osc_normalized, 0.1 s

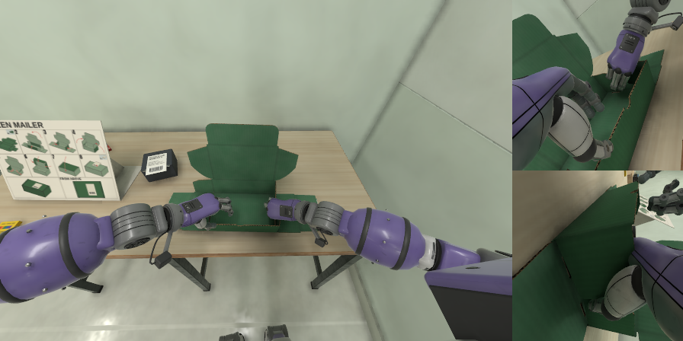R 410 -121 29, 73 -2 -68, 7 100 5, 0, tips 12 39 124, 21 51 124, 6 50 125, -10 43 56. L 343 63 102, 18 -26 -95, -51 80 -32, 41, tips 15 -21 124, 24 -78 126, 6 -77 125, -10 -41 66. Base. Camera 86 -10 572, 68 -9 -73, -14 -99 0

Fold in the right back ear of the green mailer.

[0.000, 0.000, 0.000, 0.000, 0.000, 0.000, 0.99, 0.000, 0.000, 0.000, 0.000, 0.000, 0.000, 0.000, 0.000, 0.000, 0.000, 0.000, 0.000, 0.020, 0.069, 0.024, 0.017, 0.021, -0.070, 0.11, -0.001, 0.014, 0.000, 0.000, 0.000, 0.000, 0.000, 0.000, 0.000, 0.000, 0.000, 0.000, 0.000, 0.000, 0.000]
